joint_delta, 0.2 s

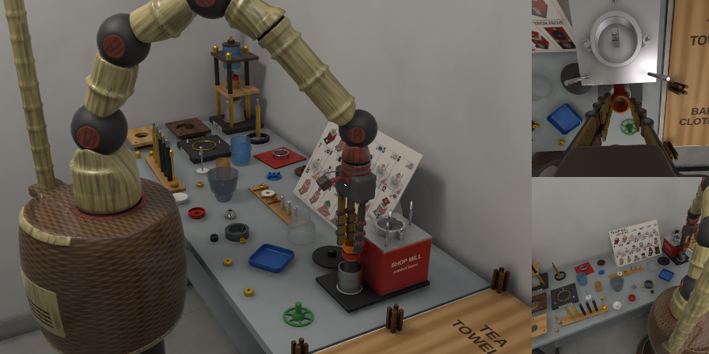R joints 57 22 29 87 0 42 -37, 351 -501 145, 0 0 -100, -35 -94 0, 36. Torso joints 260. Camera -686 -1222 907, 65 62 -43, 69 -73 -2

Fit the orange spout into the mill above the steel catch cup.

R500502503501500494501494
